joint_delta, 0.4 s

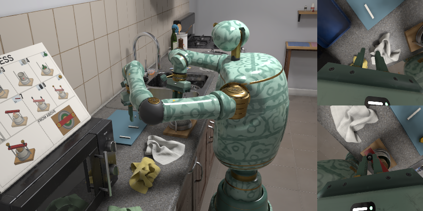R joints 103 15 -78 122 131 -112 87, 329 14 162, 9 15 -98, 85 -53 -1, 16. L joints 102 40 -80 103 140 -126 56, 476 176 160, 1 0 -100, -80 -60 -1, 30. Torso joints 318. Base. Camera 59 1314 726, 24 -89 -39, -97 -25 -4

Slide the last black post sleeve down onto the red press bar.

R489500493505484503500484 B500500500
